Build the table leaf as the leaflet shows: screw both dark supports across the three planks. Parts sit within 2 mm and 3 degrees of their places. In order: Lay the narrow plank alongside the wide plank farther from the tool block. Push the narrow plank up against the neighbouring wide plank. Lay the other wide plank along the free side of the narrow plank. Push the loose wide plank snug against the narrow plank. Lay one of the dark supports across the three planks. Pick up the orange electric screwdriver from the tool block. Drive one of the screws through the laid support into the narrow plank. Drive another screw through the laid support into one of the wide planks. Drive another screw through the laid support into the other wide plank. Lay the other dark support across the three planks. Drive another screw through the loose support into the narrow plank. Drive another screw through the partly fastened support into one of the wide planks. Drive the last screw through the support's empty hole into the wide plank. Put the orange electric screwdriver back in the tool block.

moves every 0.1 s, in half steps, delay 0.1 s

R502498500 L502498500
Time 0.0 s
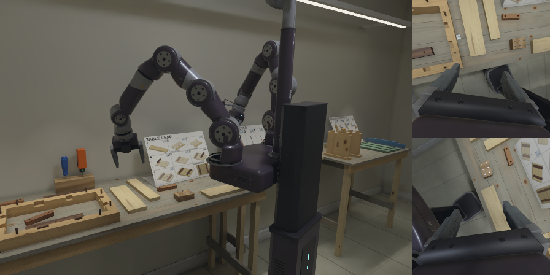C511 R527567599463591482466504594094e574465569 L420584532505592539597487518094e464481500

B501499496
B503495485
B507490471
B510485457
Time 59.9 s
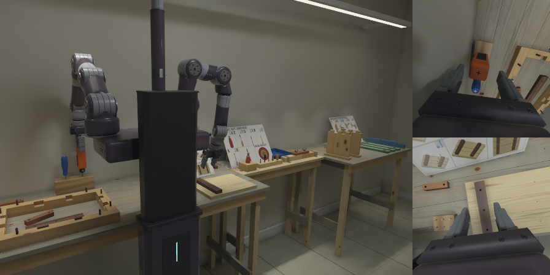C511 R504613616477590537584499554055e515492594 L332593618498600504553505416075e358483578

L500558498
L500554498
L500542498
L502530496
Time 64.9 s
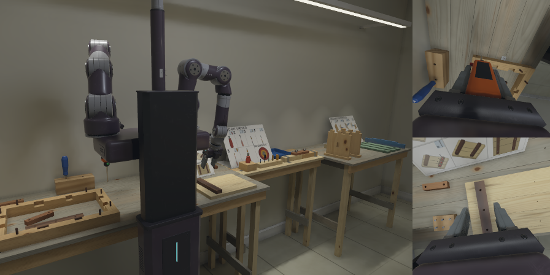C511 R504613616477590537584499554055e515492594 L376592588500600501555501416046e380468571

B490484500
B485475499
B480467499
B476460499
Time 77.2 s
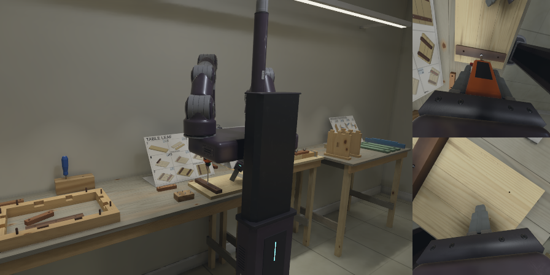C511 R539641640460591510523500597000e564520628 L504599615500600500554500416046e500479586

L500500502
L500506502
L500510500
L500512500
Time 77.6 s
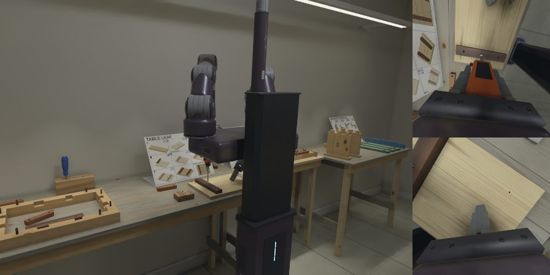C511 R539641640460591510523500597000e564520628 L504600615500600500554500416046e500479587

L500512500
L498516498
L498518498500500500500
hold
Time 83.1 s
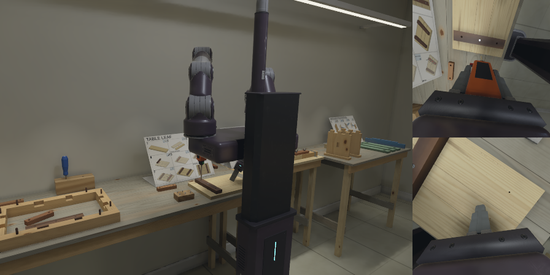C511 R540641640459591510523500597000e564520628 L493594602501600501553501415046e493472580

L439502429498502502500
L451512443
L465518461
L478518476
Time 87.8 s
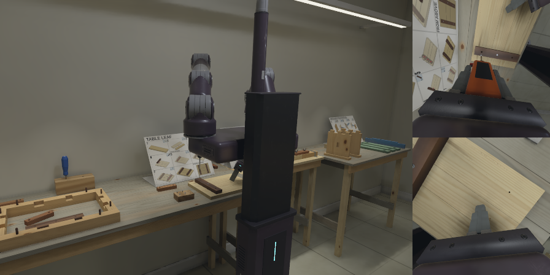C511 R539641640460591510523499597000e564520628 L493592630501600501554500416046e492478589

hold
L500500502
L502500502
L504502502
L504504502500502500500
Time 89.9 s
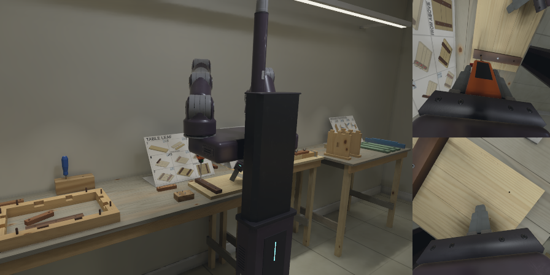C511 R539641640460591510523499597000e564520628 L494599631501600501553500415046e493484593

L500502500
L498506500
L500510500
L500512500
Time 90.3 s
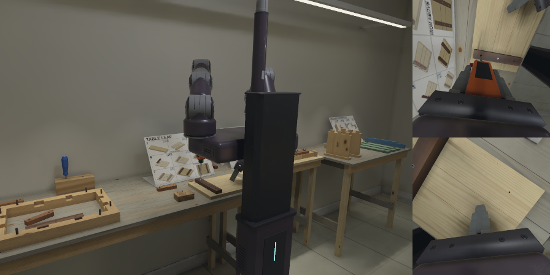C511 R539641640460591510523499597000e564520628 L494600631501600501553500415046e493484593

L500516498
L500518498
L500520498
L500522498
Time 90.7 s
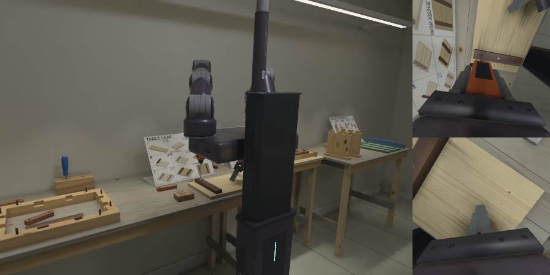C511 R539641640459591510523499597000e564520628 L494600631501600501554501416046e493485593

hold
hold
hold
hold
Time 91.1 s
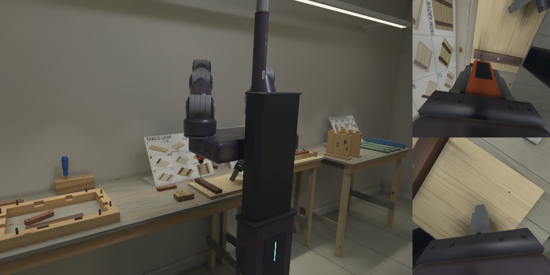C511 R539641640459591510523499597000e564520628 L494600631501600502554501416046e493485593

hold
hold
hold
L500512498
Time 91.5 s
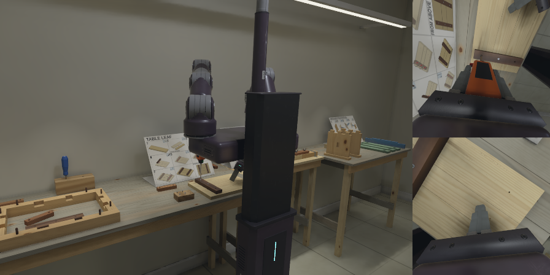C511 R539641640459591510523499597000e564520628 L494600631501600502554501416046e493485593

L500502498
L498500498
hold
L500500500500500500500
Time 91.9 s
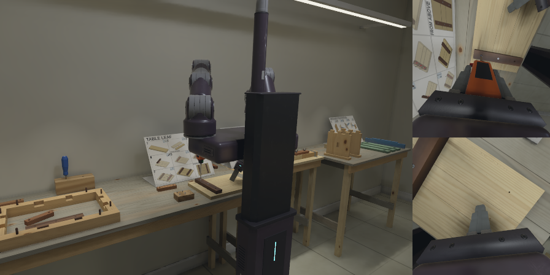C511 R539641640460591510523499597000e564520628 L494600631501600501553500415046e493484593

hold
hold
L500496500
L500492500
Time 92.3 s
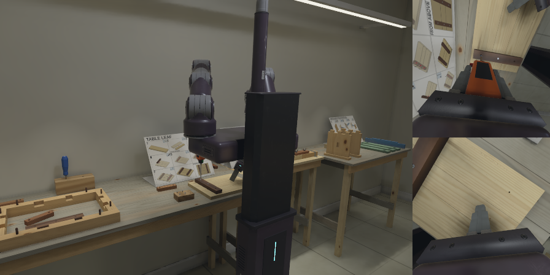C511 R539641640459591510523499597000e564520628 L494600631501600501553500415046e493484593

L498490500
L496494500500500498500
L496500500
L498504502
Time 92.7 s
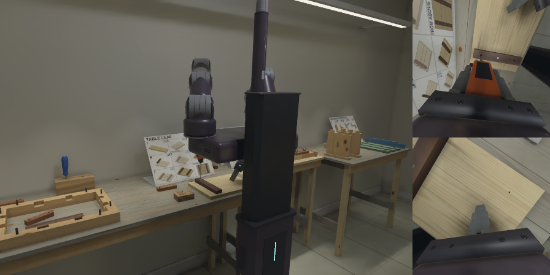C511 R539641640459591510523499597000e564520628 L494599630502600501553500415046e492483592

L500506502
L500506500
hold
hold
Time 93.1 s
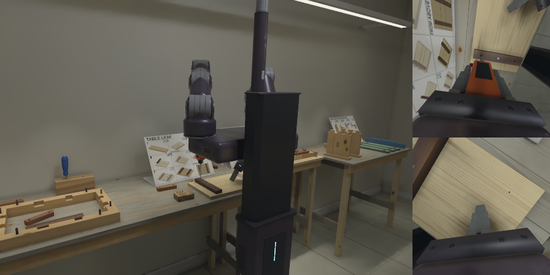C511 R539641640460591510523499597000e564520628 L494600631502600501553500415046e492485593

hold
hold
L500502500
L500508500
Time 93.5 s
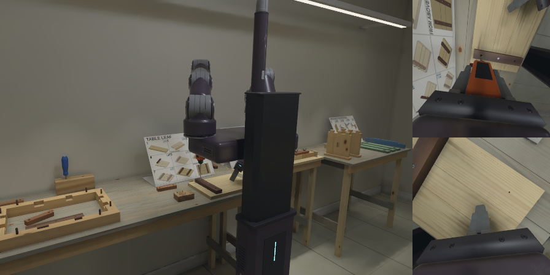C511 R539641640460591510523499597000e564520628 L494600630502600501553500415046e492485593

L500512500
L500516500
L500520498
L500520498
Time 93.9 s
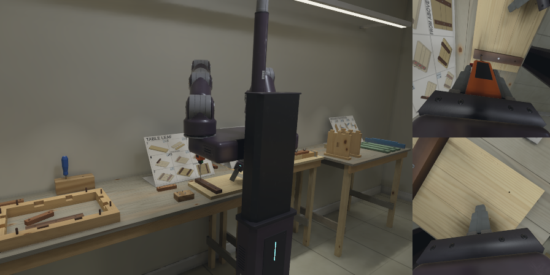C511 R540641640459591510523499597000e564520628 L494601631502600501554500416046e492485593

hold
L498522500
hold
hold
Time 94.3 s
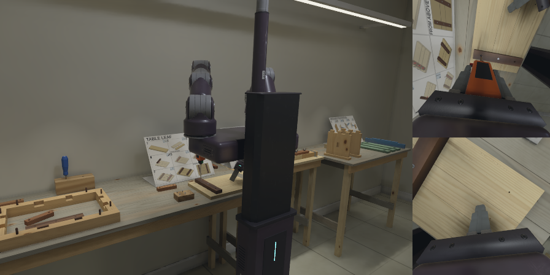C511 R540641640459591510523499597000e564520628 L494601631502600501554500416046e492485594

hold
hold
L498520500
L498520500
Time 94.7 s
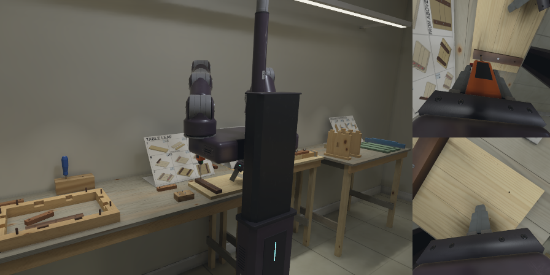C511 R540641640459591510523499597000e564520628 L494601631502600501554499416046e492486594

hold
L500520500
hold
hold
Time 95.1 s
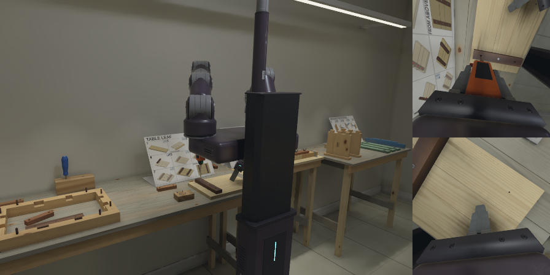C511 R540641640459591510523499597000e564520628 L494602631502600501554500416046e492486594

hold
L498516500
hold
hold
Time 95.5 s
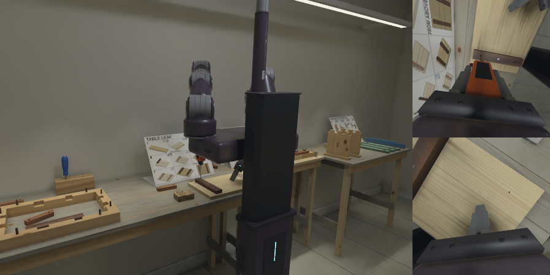C511 R540641640459591510523499597000e564520628 L494602630502600501554500416046e492486594

hold
hold
hold
hold
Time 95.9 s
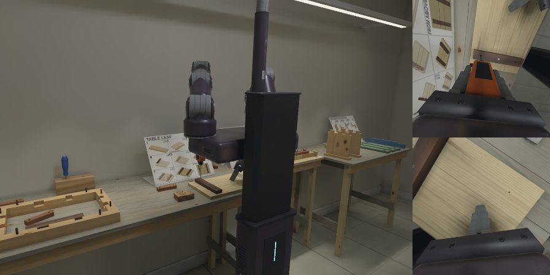C511 R540641640459591510523499597000e564520628 L494602630502600501554500416046e492486594

hold
L498514500
L500518500
L500520500
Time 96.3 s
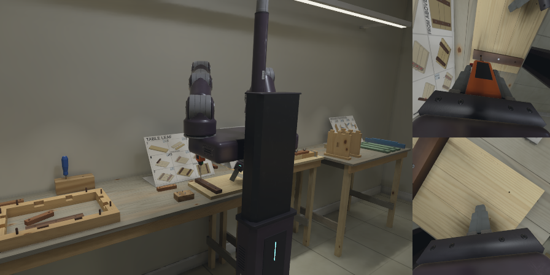C511 R540641640459591510523499597000e564520628 L494602630502600501554500416046e492486594

hold
L498522500
hold
hold
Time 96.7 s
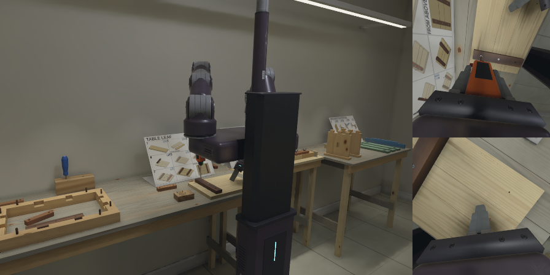C511 R540641640459591510523499597000e564520628 L494603631502600501554500416046e492487594

hold
L498522500
hold
hold
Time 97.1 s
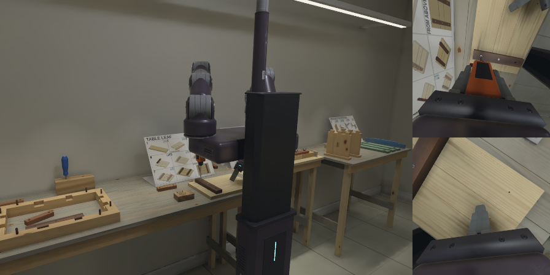C511 R540641640459591510523499597000e564520628 L494603631502600501554500416046e492487594

hold
L500522500
hold
hold
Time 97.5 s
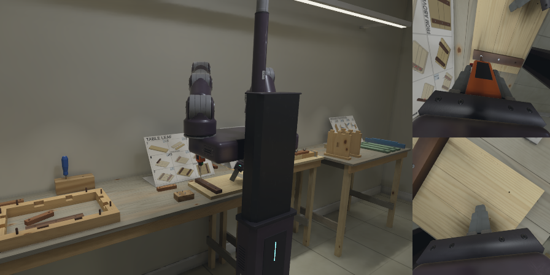C511 R540641640459591510523499597000e564520628 L494603631502600501554499416046e492487595

L498522500
hold
hold
hold
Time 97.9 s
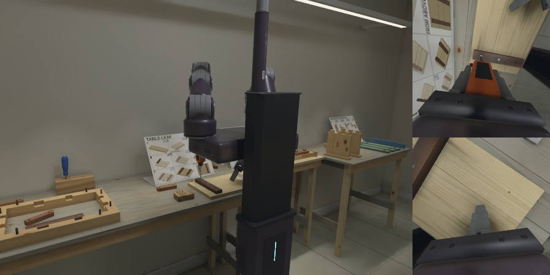C511 R540641640459591510523499597000e564520628 L494604631502600501554499416046e492487595

hold
R498502498 L498512500
R498488498 L498502500
R496470500 L498488496
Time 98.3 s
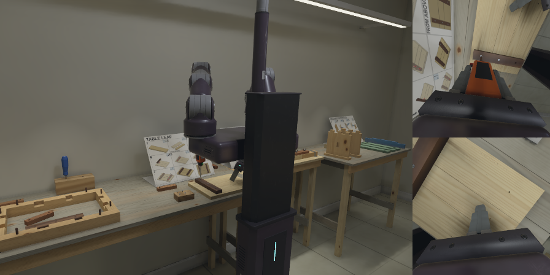C511 R540641640460591510523499597000e564520627 L494604631502600501555499416046e492487594

R498458498 L496474492
R500456496 L488464478
R500460494 L479462460
R500470496 L467468443
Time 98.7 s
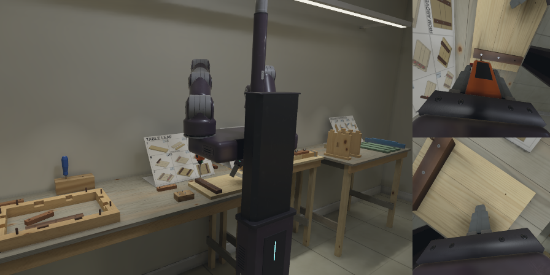C511 R539633640460591510523499597000e564512626 L493599629502600501553500415046e491483592

R498480498 L457474429500500500500
L450484415
L444490405498502502500
L444496403
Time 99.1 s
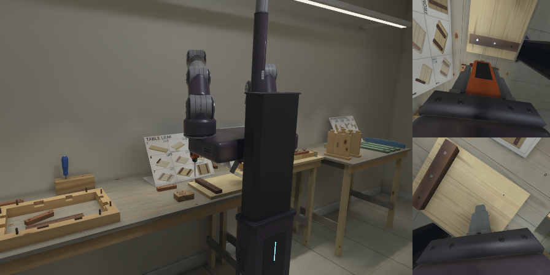C511 R539629640460591510523500597000e564507626 L484594615503600502553501415046e485474584

L448498407
L454506419
L463512433500500502500
L475518453
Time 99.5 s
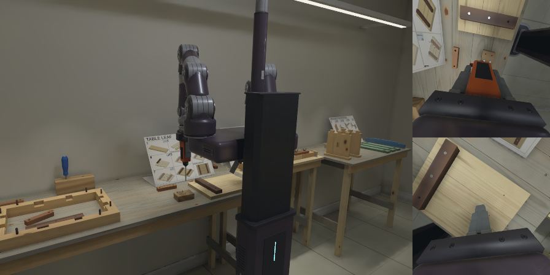C511 R539629640460591510523500597000e564508626 L473594596502600502552501415046e477470578

L485520470
L492518482
R502498498 L498512492
hold
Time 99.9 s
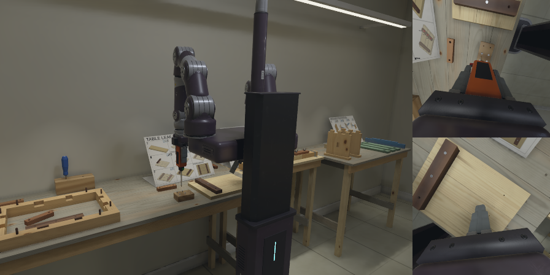C511 R539629640460591510523500597000e564508626 L469598589501600502552501415046e473473576

hold
L500498498
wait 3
L502498496
R500500496
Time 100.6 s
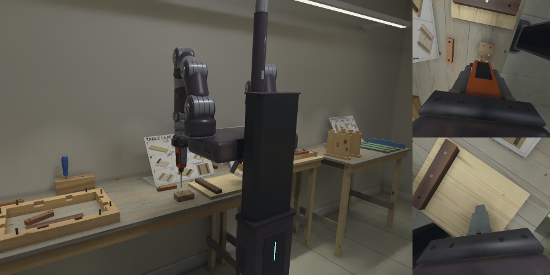C511 R539629640460591510523500597000e564507626 L469599589501600502552501415046e473474576

L500496496
hold
hold
hold
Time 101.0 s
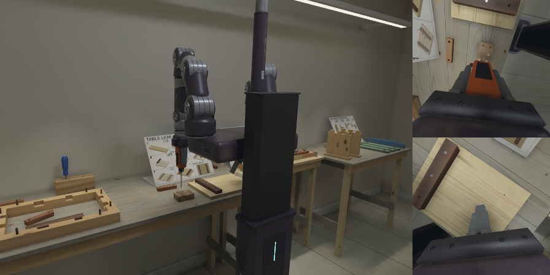C511 R539629640460591510523500597000e564508626 L469599589501600502552501415046e473473575

L502500498
L506504500
L508508502498500500500
L508510502498498500500
L504512502
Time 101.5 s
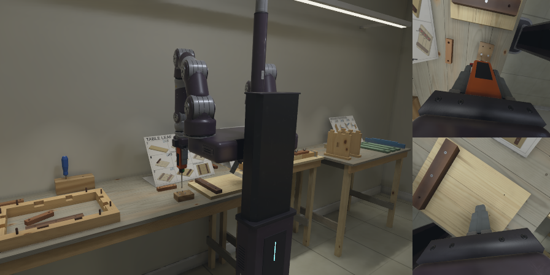C511 R539629640460591510523500597000e564508626 L470600589501600501552500415046e473475577

L502512500
L502510496
L502510496
L500512496
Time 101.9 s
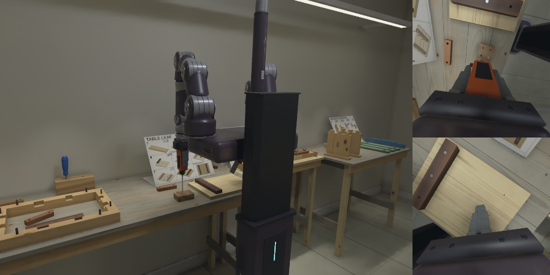C511 R539629640460591510523500597000e564508626 L471603590501600501553500415046e474477578

R500498500 L500514498
hold
hold
L498508496
